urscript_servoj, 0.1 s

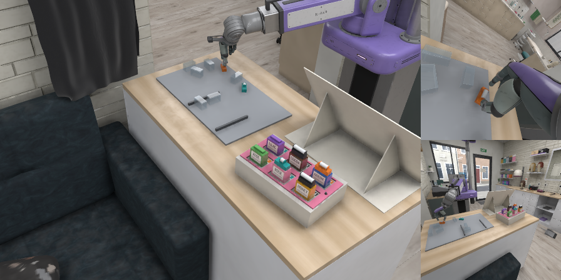R joints 22 82 37 -37 -87 99, 484 -301 933, 0 0 -100, -47 -88 0, 20, tips 15 20 122, 15 74 123, 6 36 87, -8 31 78, -18 32 70. Torso joints 709. Base. Camera 1453 959 1869, -44 -61 -65, -82 58 1
servoj([0.3923, 1.4248, 0.037, -0.6443, -1.5120, 1.7346])
rq_move(200)
set_thumb([0.015, 0.020, 0.122])
set_index([0.015, 0.074, 0.123])
set_middle([0.006, 0.036, 0.087])
set_ring([-0.008, 0.031, 0.078])
set_little([-0.018, 0.032, 0.070])
set_torso([0.709])
set_base([0.000, 0.000, 0.0000])

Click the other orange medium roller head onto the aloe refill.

servoj([0.3919, 1.3992, 0.040, -0.6446, -1.4907, 1.7501])
set_base([0.000, 0.000, 0.0004])
